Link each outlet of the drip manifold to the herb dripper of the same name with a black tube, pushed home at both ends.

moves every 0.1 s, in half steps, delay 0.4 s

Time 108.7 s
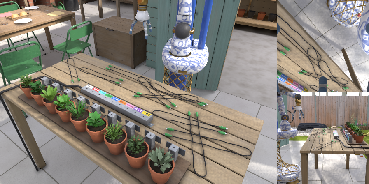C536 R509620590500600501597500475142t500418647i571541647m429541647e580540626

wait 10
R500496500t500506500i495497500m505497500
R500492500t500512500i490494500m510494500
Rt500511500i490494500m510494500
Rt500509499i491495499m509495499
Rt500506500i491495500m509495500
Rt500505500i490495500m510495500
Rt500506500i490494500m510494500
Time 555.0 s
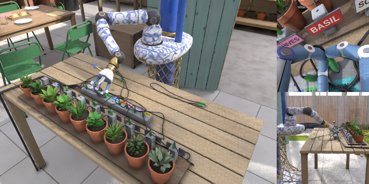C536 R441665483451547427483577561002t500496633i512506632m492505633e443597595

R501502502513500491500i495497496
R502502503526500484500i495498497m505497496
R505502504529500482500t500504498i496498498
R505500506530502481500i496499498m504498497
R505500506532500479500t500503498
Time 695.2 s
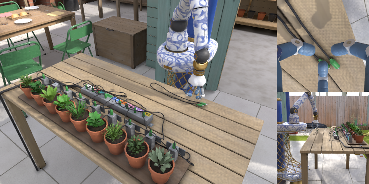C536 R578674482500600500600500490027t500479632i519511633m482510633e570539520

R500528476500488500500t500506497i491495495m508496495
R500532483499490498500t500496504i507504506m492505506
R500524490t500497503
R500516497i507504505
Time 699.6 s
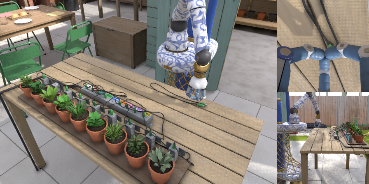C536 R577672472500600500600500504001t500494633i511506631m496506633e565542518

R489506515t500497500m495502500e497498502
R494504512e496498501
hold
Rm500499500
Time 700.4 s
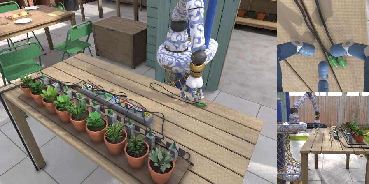C536 R573674477500600500600500504028t500478633i518511632m481512633e565541519

R515508487t500502500i498499500m502499500
R522514479t500505498i494496497m506496497
R519524479500502500500t500513492i484491488m516490487
R514534485t500501500i498499500m502499500
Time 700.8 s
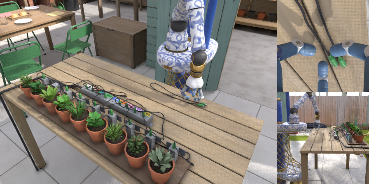C536 R574674476500600500600500504021t500481632i516509631m484509631e565541518

R507532493t500507496i491494494m510495494
R503522498t500493506i508505507m493507507
R500510500
Ri507505505m493506505
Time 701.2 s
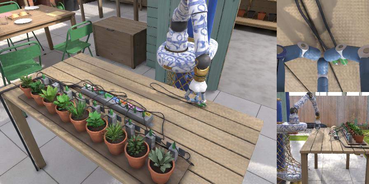C536 R578678472500600501600500503001t500490627i507504626m492502626e568545515

R500500500i504503503
Ri504502502
Ri504502502
Ri503503502
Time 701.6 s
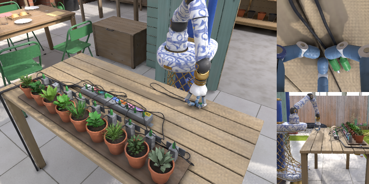C536 R578682472500600500600500503013t500485632i512507631m488507632e569549512

Ri503503502
hold
hold
Ri502502502
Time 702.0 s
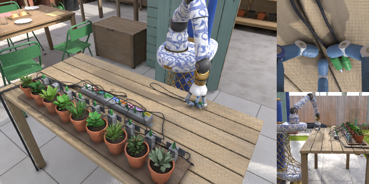C536 R579682472500600500600500503017t500483633i514508632m486509633e569549512

hold
hold
Ri502502503
hold
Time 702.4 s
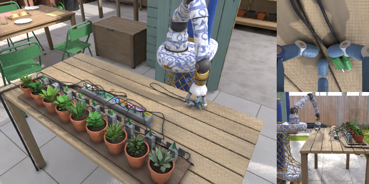C536 R578682472500600500600500503018t500483633i515509632m486509633e568549512

R500500500
R501496502
R501492502
R502488503
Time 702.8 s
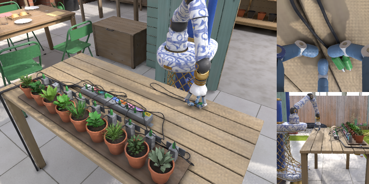C536 R578682472500600500600500503018t500483633i515508632m486509633e568549512

R502488506
R503492508i499499499
R502496506i498498498
R502500503
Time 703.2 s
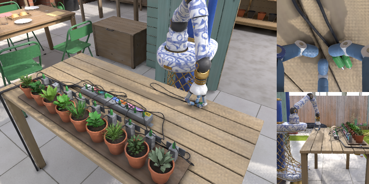C536 R579681472500600500600500503019t500483633i516510635m486509633e569547513

hold
hold
hold
hold
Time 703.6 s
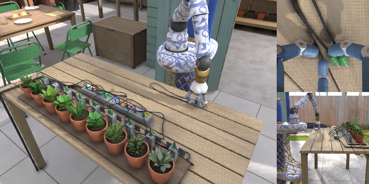C536 R579680473500600500600500503018t500483633i515509633m486509633e569546514

hold
hold
hold
hold
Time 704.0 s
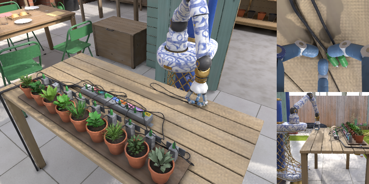C536 R579680473500600500600500503018t500483633i515508633m486509633e569546514

hold
hold
hold
hold
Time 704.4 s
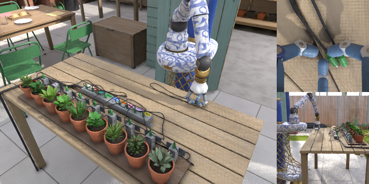C536 R579680473500600500600500503018t500483633i515508633m486509633e569546514

hold
hold
hold
hold
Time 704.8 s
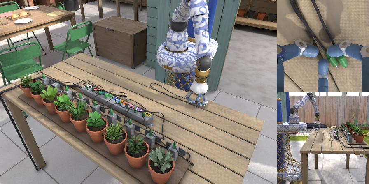C536 R579680473500600500600500503018t500483633i515508633m486509633e569546514

hold
R497502500
R497506500
R499508498
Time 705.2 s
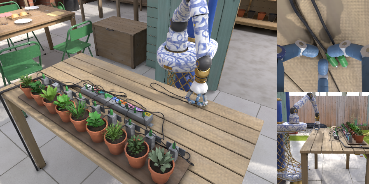C536 R579680473500600500600500503018t500483633i515508633m486509633e569546514

R500510497
R500510500
R500508500
R500506500
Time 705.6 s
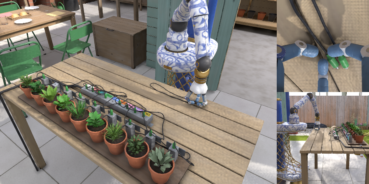C536 R579681473500600500600500503018t500483633i515508633m486509633e569547513

hold
R500502500
hold
hold
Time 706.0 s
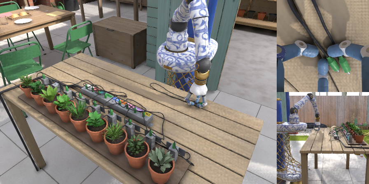C536 R579683473500600500600500503018t500483633i515508633m486509633e569548512

Rt500503500i498499500m502498500
Rt500505500i496498500m504497500
Rt500505500
Rt500505500i496498500m505498500
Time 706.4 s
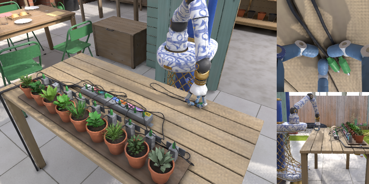C536 R579683473500600500600500503018t500483633i515508632m486509633e569548512

Rt500505500i496498500m505498500
Rt500505500i496498500m505498500
Rt500505500i499500500m505497500
Rt500506499i500500499m505497499
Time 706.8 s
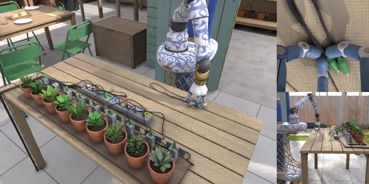C536 R579683473500600500600500503010t500488633i512507632m489506633e569549512

Rt500506499i500500499m505497499
Rt500506499m506497499
Rt500506499
Rt500506498m507495498
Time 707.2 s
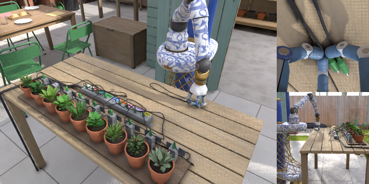C536 R579683473500600500600500503003t500493634i511507633m493504634e569548512

Rt500505496i497498498m505496495
Rt500507494i493496496m509494493
Rt500509493i491494495m511493491
R502498499i492495495
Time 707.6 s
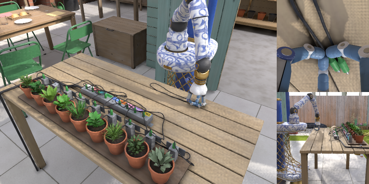C536 R579682473500600500600500503003t500495635i512507633m493505635e569548512

R501486502i493496496m509494493
R498474501t500507495i494496496m509494493
R497462502t500505497i497497498m507495495
R495456503m506496496
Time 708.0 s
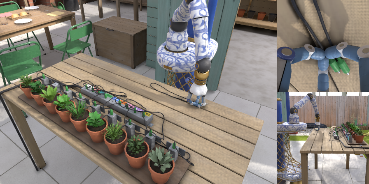C536 R579682473500600500600500503000t500496634i510507632m494504634e569548512

R494458505
R494474502m506495495
hold
hold
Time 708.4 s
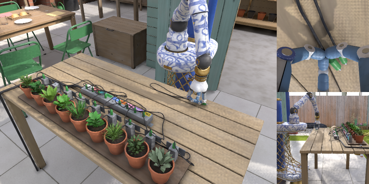C536 R579675473500600500600500503000t500496634i511507633m494505635e568543517

hold
hold
R493478500498500501500
R483456500497496502500
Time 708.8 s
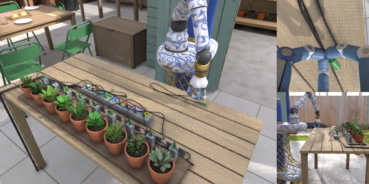C536 R578672473500600500600500503000t500496634i511507633m494505635e567541519

R457436501491486509500
R432426497486476518500
R413428496484470522500
R403438496485468523500t500506496i495497497m508495494
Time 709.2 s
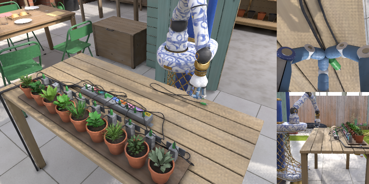C536 R577668473500600499600500504000t500496634i511507633m494505635e567540520

R398450495484468526500t500507495i495496496m508494493
R395456494485470528500i494496496m509494493
R392462494487470529500i493495495m510493492
R389470493487470529500t500508494
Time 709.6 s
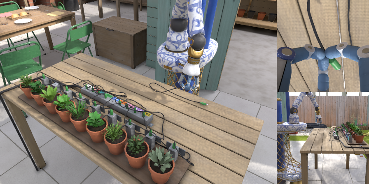C536 R558652472487598486596516525000t500496634i511507633m494505635e563528535

R389476493488470531500m510493491
R394478493489472533500e520500498
R412486494491478526500
R435494495494486519500
